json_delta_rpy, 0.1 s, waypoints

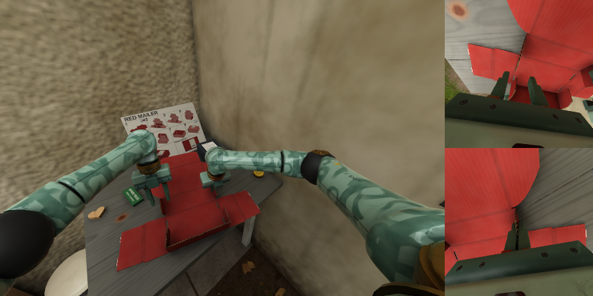R 573 -194 52, 28 -1 -96, -6 -100 -1, 2. L 559 14 114, -23 0 -97, -3 -100 1, 40. Base. Head -26 34. Camera 161 -38 556, 75 -36 -56, -43 -90 0

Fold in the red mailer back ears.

{"right": {"position": {"x": -8.9, "y": -0.1, "z": 2.0}, "rotation": {"roll": -0.5, "pitch": -10.3, "yaw": 0.0}, "grip": 0.00}, "left": {"position": {"x": 4.5, "y": -2.2, "z": -15.0}, "grip": 0.29}, "base": {"forward": 0.1, "left": -0.1, "turn_left": 0.0}, "head": {"pan": 0.2, "tilt": 0.0}}
